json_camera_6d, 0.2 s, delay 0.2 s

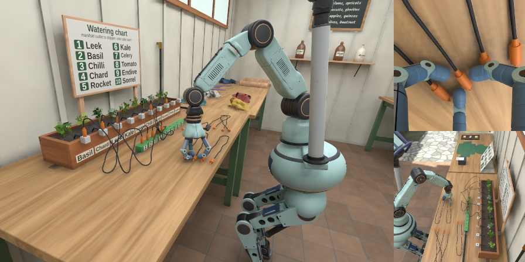R -11 111 885, 1 98 20, 30 19 -94, 28, tips 0 -22 133, 19 11 133, -19 11 132. Base. Camera 418, 6 -94 -35
{"arm": {"position": [-0.011, 0.111, 0.885], "rotation": [0.955, -0.069, 0.288, 0.296, 0.189, -0.936], "gripper": 0.028, "thumb": [0.000, -0.022, 0.133], "index": [0.019, 0.011, 0.133], "middle": [-0.019, 0.011, 0.132]}, "base": [0.000, 0.000, 0.000]}

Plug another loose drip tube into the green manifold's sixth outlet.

{"arm": {"position": [-0.012, 0.115, 0.887], "rotation": [0.956, -0.066, 0.287, 0.294, 0.189, -0.937], "gripper": 0.029, "thumb": [0.000, -0.022, 0.133], "index": [0.020, 0.011, 0.132], "middle": [-0.020, 0.012, 0.132]}, "base": [0.000, 0.000, 0.000]}
